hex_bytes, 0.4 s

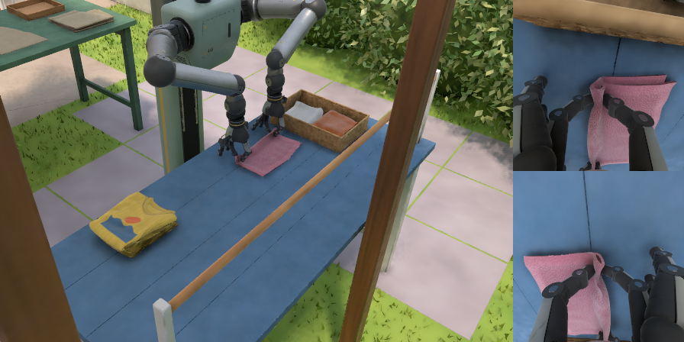R -30 1099 1516, 8 100 0, -80 6 60, 5, tips 0 -14 144, 23 81 144, 0 9 145, -23 80 144. L 104 1101 1698, 2 100 -7, 80 -6 -59, 5, tips 0 13 144, 23 -80 144, 0 -10 146, -23 -88 141. Base. Camera 1908, 2 61 79, 100 -3 0

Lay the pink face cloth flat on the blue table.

7FC8427FE7D4800802D508007998198008AE78280088D82C8008B17838057BF7F682E80080AD9380086881380075E78E80076582680078D7A6800800800
